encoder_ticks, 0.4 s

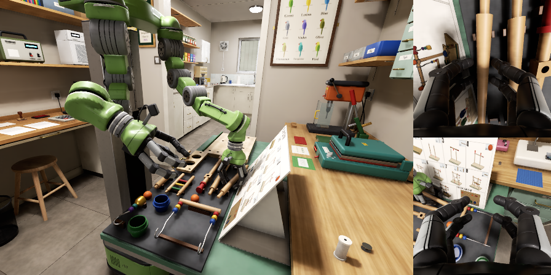R joints 54 -30 64 79 88 -110 63, 470 -400 245, 77 28 -58, 34 -94 0, 39, tips 18 -28 147, 18 27 146, -18 28 146, -18 -27 146. L joints -31 31 22 32 34 -99 53, 540 -102 34, -1 -7 -100, -99 14 0, 29, tips 18 23 146, 18 -22 147, -18 -22 147, -18 22 146. Torso joints 730. Base. Camera 691 -769 462, -35 88 -33, 93 38 3
2664,1702,2778,2945,3045,791,2764,39,18,-28,147,18,27,146,-18,28,146,-18,-27,146,1691,2395,2297,2407,2435,922,2652,29,18,23,146,18,-22,147,-18,-22,147,-18,22,146,730,0,0,2048

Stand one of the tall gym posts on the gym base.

2664,1702,2778,2945,3045,791,2764,39,18,-28,147,18,28,146,-18,28,146,-18,-28,146,1682,2410,2288,2396,2431,930,2662,29,18,23,146,18,-22,147,-18,-23,147,-18,22,146,730,0,0,2048
